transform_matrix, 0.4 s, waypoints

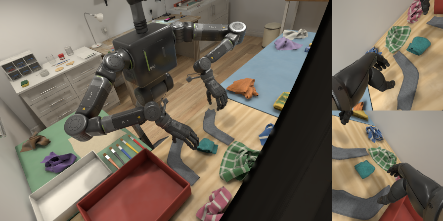R 408 -190 939, 5 2 -100, 87 48 5, 86, tips 15 -4 124, 21 97 125, 4 97 125, -13 98 122, -28 97 106. L 364 91 942, -1 0 -100, -98 19 1, 48, tips 15 -15 124, 21 -79 125, 4 -78 126, -13 -79 122, -28 -81 109. Base. Camera 843 -561 1619, -63 44 -64, 68 72 -17
right matrix: -0.482 0.875 0.049 0.408 0.876 0.481 0.022 -0.190 -0.004 0.054 -0.999 0.939; gripper: 0.086; thumb: 0.015 -0.004 0.124; index: 0.021 0.097 0.125; middle: 0.004 0.097 0.125; ring: -0.013 0.098 0.122; little: -0.028 0.097 0.106
left matrix: -0.187 -0.982 -0.005 0.364 -0.982 0.187 0.004 0.091 -0.003 0.006 -1.000 0.942; gripper: 0.048; thumb: 0.015 -0.015 0.124; index: 0.021 -0.079 0.125; middle: 0.004 -0.078 0.126; ring: -0.013 -0.079 0.122; little: -0.028 -0.081 0.109
base: 0.000 0.000 0.000

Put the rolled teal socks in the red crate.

right matrix: -0.315 0.949 0.034 0.431 0.949 0.315 0.006 -0.083 -0.005 0.034 -0.999 0.897; gripper: 0.087; index: 0.021 0.098 0.125; little: -0.028 0.098 0.105
left matrix: -0.420 -0.907 0.004 0.329 -0.907 0.420 0.006 0.110 -0.007 -0.001 -1.000 0.948; gripper: 0.055; thumb: 0.015 -0.012 0.124; index: 0.021 -0.082 0.125; middle: 0.004 -0.082 0.126; ring: -0.013 -0.083 0.122; little: -0.028 -0.084 0.109
